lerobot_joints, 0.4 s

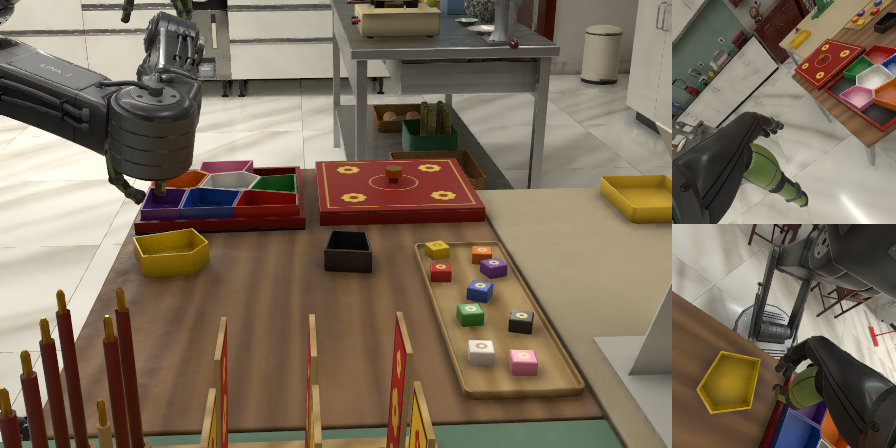R joints 64 57 -64 128 103 -97 -79, 294 -203 94, 23 -13 -97, -83 49 -26, 16, tips 15 31 124, 24 63 126, 7 62 125, -10 41 66, -21 39 60. L joints 75 57 -42 100 85 -89 3, 499 275 275, 0 0 -100, -82 57 0, 96, tips 15 12 123, 21 -106 124, 4 -106 125, -13 -107 122, -28 -104 102. Torso joints 325. Base. Camera -78 -1327 495, 49 79 -37, 85 -53 -1
{"right_j1.pos": 63.8, "right_j2.pos": 56.6, "right_j3.pos": -64.4, "right_j4.pos": 128.2, "right_j5.pos": 102.6, "right_j6.pos": -97.3, "right_j7.pos": -78.9, "right_grip.pos": 17, "right_thumb_x.pos": 14.7, "right_thumb_y.pos": 30.9, "right_thumb_z.pos": 124.4, "right_index_x.pos": 23.9, "right_index_y.pos": 62.7, "right_index_z.pos": 125.8, "right_middle_x.pos": 6.6, "right_middle_y.pos": 62.0, "right_middle_z.pos": 125.3, "right_ring_x.pos": -9.7, "right_ring_y.pos": 40.6, "right_ring_z.pos": 66.3, "right_little_x.pos": -21.0, "right_little_y.pos": 39.5, "right_little_z.pos": 59.7, "left_j1.pos": 75.1, "left_j2.pos": 57.1, "left_j3.pos": -42.1, "left_j4.pos": 100.1, "left_j5.pos": 84.6, "left_j6.pos": -88.8, "left_j7.pos": 3.2, "left_grip.pos": 100, "left_thumb_x.pos": 15.1, "left_thumb_y.pos": 12.0, "left_thumb_z.pos": 123.1, "left_index_x.pos": 21.1, "left_index_y.pos": -105.7, "left_index_z.pos": 124.2, "left_middle_x.pos": 4.0, "left_middle_y.pos": -106.2, "left_middle_z.pos": 125.3, "left_ring_x.pos": -12.5, "left_ring_y.pos": -106.9, "left_ring_z.pos": 121.5, "left_little_x.pos": -28.1, "left_little_y.pos": -104.4, "left_little_z.pos": 102.2, "t1.pos": 324.7, "forward.pos": 0.0, "left.pos": 0.0, "turn_left.pos": 0.0}

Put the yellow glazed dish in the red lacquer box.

{"right_j1.pos": 58.7, "right_j2.pos": 68.8, "right_j3.pos": -64.3, "right_j4.pos": 135.0, "right_j5.pos": 100.8, "right_j6.pos": -100.3, "right_j7.pos": -103.0, "right_grip.pos": 17, "right_thumb_x.pos": 14.7, "right_thumb_y.pos": 30.2, "right_thumb_z.pos": 124.0, "right_index_x.pos": 23.7, "right_index_y.pos": 63.2, "right_index_z.pos": 125.9, "right_middle_x.pos": 6.7, "right_middle_y.pos": 61.9, "right_middle_z.pos": 125.4, "right_ring_x.pos": -9.8, "right_ring_y.pos": 40.6, "right_ring_z.pos": 65.9, "right_little_x.pos": -20.7, "right_little_y.pos": 39.5, "right_little_z.pos": 59.7, "left_j1.pos": 75.1, "left_j2.pos": 57.0, "left_j3.pos": -42.2, "left_j4.pos": 99.9, "left_j5.pos": 84.5, "left_j6.pos": -88.8, "left_j7.pos": 3.1, "left_grip.pos": 100, "left_thumb_x.pos": 15.1, "left_thumb_y.pos": 12.0, "left_thumb_z.pos": 123.1, "left_index_x.pos": 21.1, "left_index_y.pos": -105.7, "left_index_z.pos": 124.2, "left_middle_x.pos": 4.0, "left_middle_y.pos": -106.2, "left_middle_z.pos": 125.3, "left_ring_x.pos": -12.5, "left_ring_y.pos": -106.9, "left_ring_z.pos": 121.5, "left_little_x.pos": -28.1, "left_little_y.pos": -104.4, "left_little_z.pos": 102.2, "t1.pos": 324.7, "forward.pos": 0.1, "left.pos": 0.0, "turn_left.pos": 0.0}
